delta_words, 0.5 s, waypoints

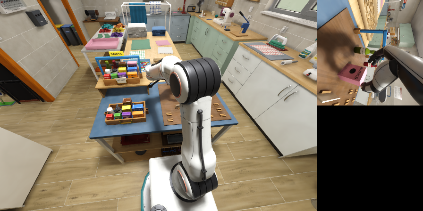R 173 536 661, 77 62 -14, 17 1 99, 86, tips 21 12 177, 34 120 178, 9 120 178, -14 57 94, -30 56 84. Base. Camera 686, 0 76 65, 100 0 0

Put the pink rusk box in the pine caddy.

R right 10 up 10 near 6 tipnear 1 ccw 29 tipleft 19t500500500i500500500m500500500r500500500l500500500 B500500500
